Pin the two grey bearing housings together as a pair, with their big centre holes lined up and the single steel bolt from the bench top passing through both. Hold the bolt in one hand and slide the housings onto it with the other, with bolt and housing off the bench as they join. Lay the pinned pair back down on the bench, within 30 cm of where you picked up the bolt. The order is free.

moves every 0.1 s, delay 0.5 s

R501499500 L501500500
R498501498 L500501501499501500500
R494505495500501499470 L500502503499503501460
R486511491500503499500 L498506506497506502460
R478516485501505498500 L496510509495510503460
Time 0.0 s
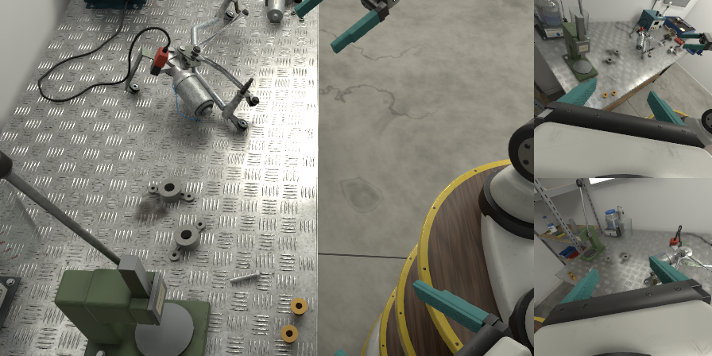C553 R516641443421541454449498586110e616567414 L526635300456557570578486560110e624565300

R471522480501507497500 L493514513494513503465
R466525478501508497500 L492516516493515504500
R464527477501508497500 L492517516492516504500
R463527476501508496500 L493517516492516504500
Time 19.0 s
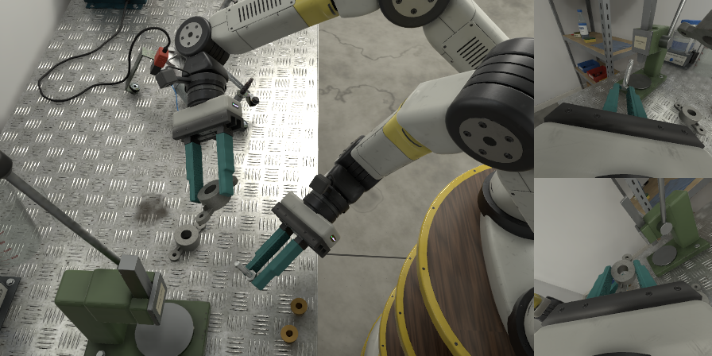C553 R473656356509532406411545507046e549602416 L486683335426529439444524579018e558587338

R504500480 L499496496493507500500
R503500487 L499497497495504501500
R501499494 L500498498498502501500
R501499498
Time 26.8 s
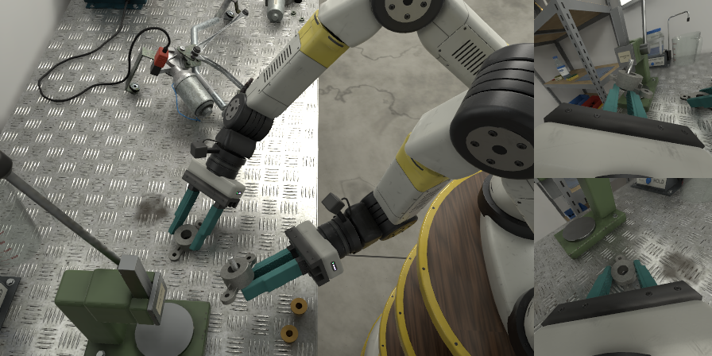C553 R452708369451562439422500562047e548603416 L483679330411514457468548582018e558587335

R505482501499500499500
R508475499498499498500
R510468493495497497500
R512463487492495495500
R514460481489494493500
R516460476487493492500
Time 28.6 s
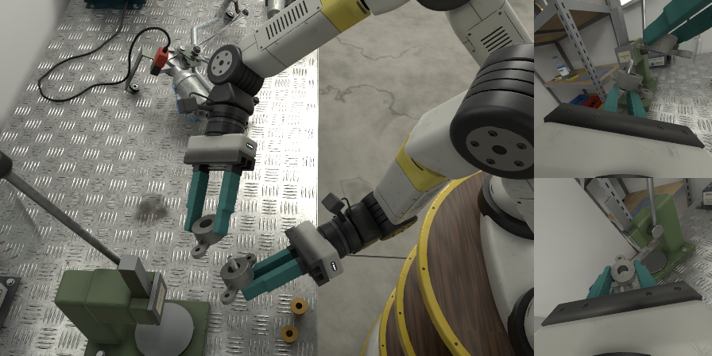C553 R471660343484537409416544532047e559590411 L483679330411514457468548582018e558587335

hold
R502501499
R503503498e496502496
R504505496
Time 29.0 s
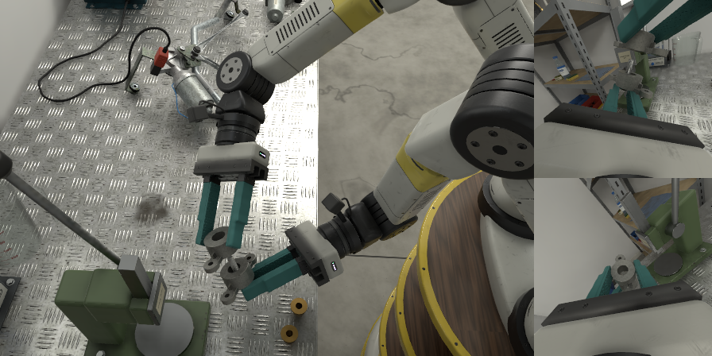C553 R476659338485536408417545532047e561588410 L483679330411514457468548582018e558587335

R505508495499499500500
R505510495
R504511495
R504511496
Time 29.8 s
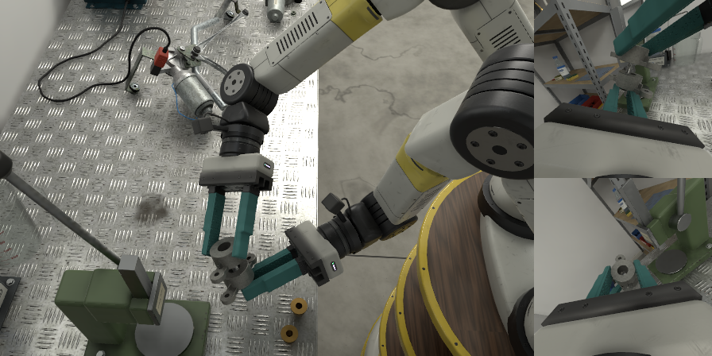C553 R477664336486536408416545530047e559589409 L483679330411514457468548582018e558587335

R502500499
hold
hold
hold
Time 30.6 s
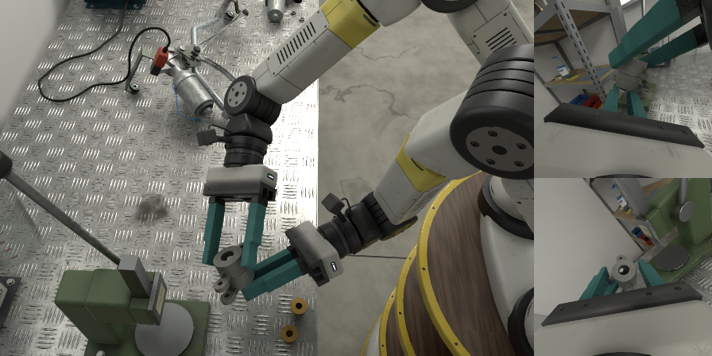C553 R478668335486536408416545530064e558590409 L483679330411514457468548582018e558587335

R502491516
R502488523500500500526
R502485531 L502500502498500499500
R502483537 L502502504496500497500
R501483541 L503504508493500495500
R499484542500500500500 L504506512490500493500
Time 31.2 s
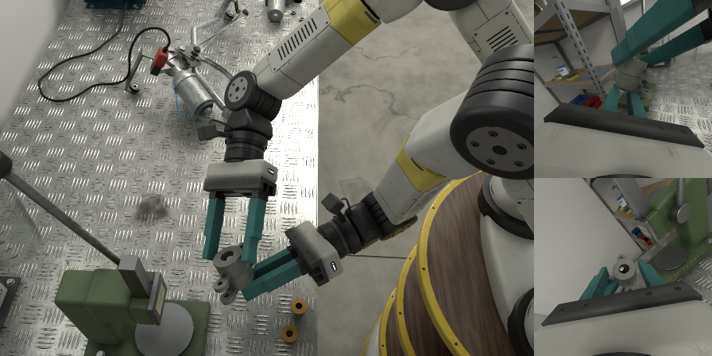C553 R479666338486536408416545530064e559589410 L483679330411514457468548582018e558587335

R498485544 L504508515488499492500
R497485544 L505508517487499490500
R497487539 L505509518486499490500
R499489532 L505509517486500490500
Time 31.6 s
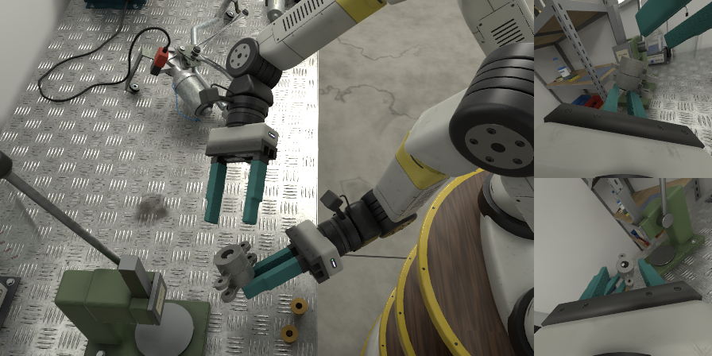C553 R479659354486536408416545531077e563587415 L483681332412515456470555578018e558587337

R499492522 L505510517486500490500
R500495513 L506509517486500489500
R501497505 L505509517485499489500
L505509516486499490500
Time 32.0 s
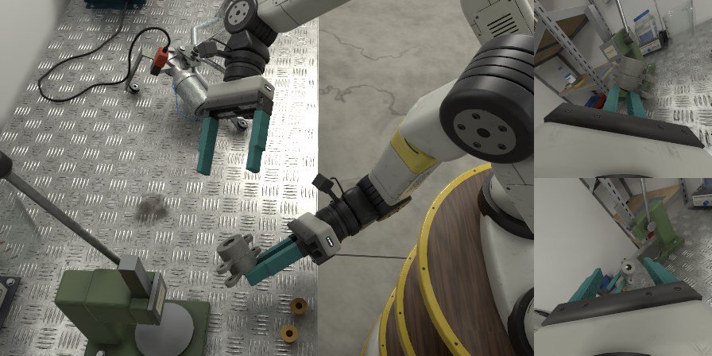C553 R477653374486536408416545531090e565588421 L485685340415519451479573565018e558590344

L505511514488500489500
R501500499 L504513511490501488500
L503516508493502486500
L502519505497502485500
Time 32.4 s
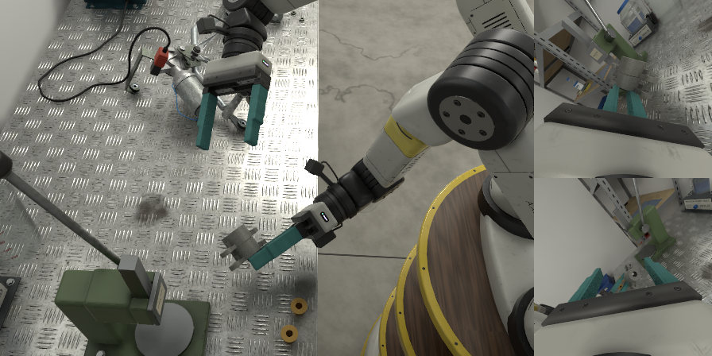C553 R477650381486536408416546531090e565589423 L487690348419522446493588546018e557594352

R501499498 L501519501500501484500
L501518499503501484500
L501513499506501485500
L502509499507501485500
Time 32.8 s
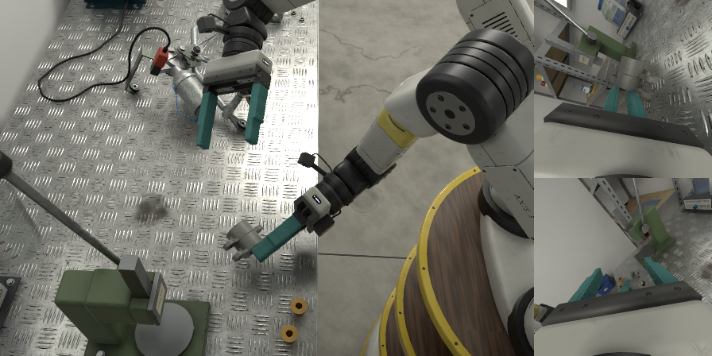C553 R477651381486536408416546531090e565589423 L488696353423528443511594531018e556598356

L502505499509501486500
L501503500510501487500
L501503501510501488500
L501502501508500490500
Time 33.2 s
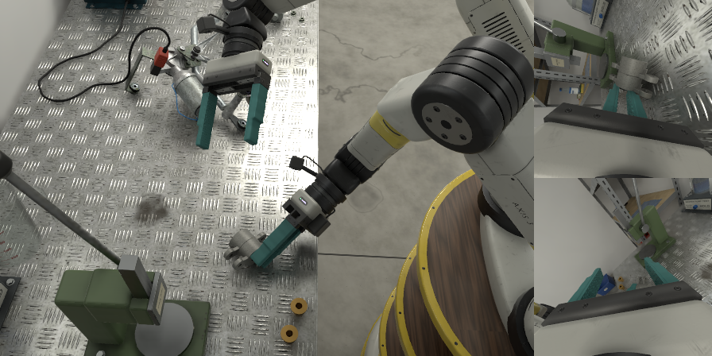C553 R477651381486536408416546531090e565589423 L488704354432548445535588533018e554596350

L500500501505500493500
L499500502503500496500
L499500501
L499500500500500499510
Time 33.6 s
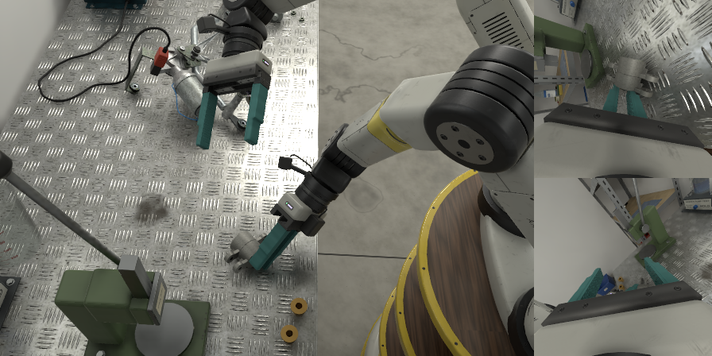C553 R477650381486536408416546531090e565589423 L488706354443568454552574544018e554591339

L500500500500500500507
hold
hold
hold
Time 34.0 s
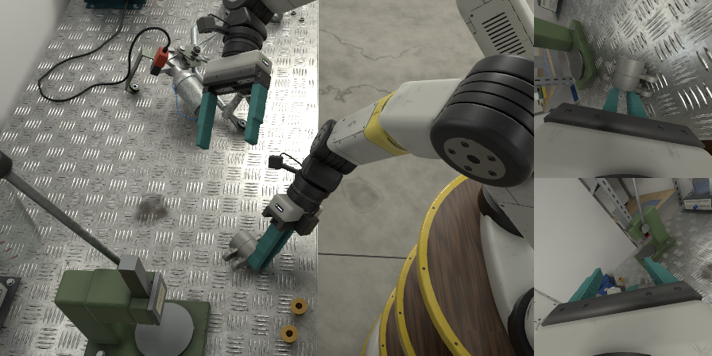C553 R477650381486536408416546531090e565589423 L488707355448574458557567547018e554590335

hold
hold
hold
hold
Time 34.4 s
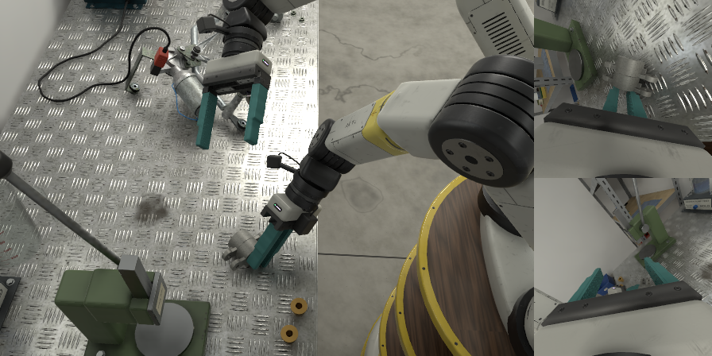C553 R477650381486536408416546531090e565589423 L488707355448574457557567547028e554590335

L502498499
L503497500
L505495501
L507492502500500500525
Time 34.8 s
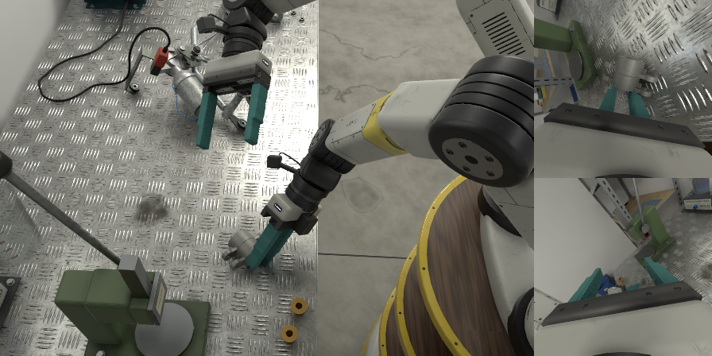C553 R477650381486536408416546531090e565589423 L488707355448574457557567547025e554590335

L511487503
L516482504
L521475505499500502500
L525469505498499503500
L527464505498499504500
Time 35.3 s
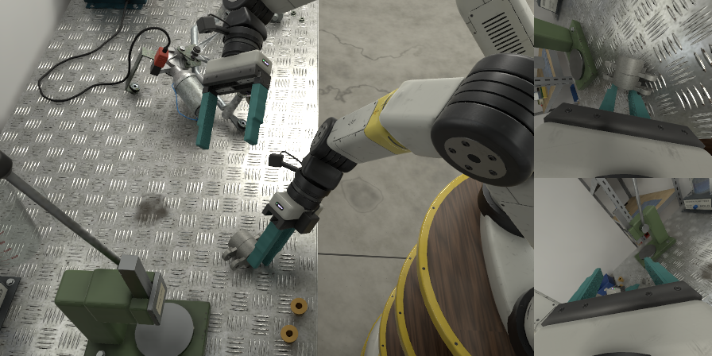C553 R477650381486536408416546531090e565589423 L489706356448574457557567547025e555589335

L526462504497500505500
L524464504497500506500
L520470503497499505500
L515479501498499503500
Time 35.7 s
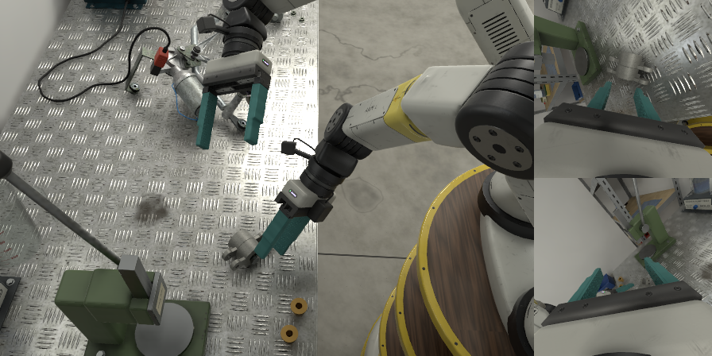C553 R477650381486536408416546530090e565589423 L496696358447573457556569547050e563582334

L509486500499500502500
hold
L502498499
hold
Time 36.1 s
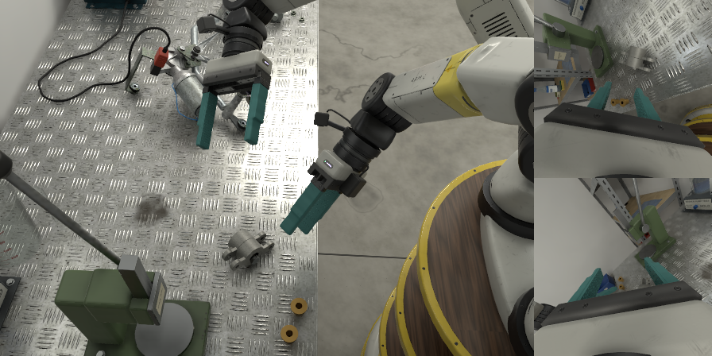C553 R477650381486536408416546530090e564590423 L507681361441567454550575544050e574576332

hold
hold
hold
hold
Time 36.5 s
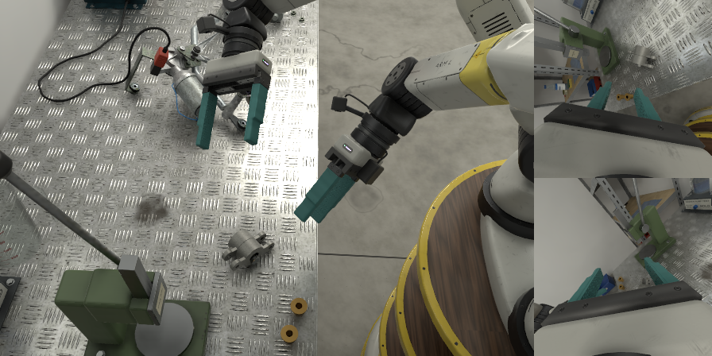C553 R477650381486536408416546531090e564590423 L510676361440565453548576543050e577574331

hold
hold
hold
hold
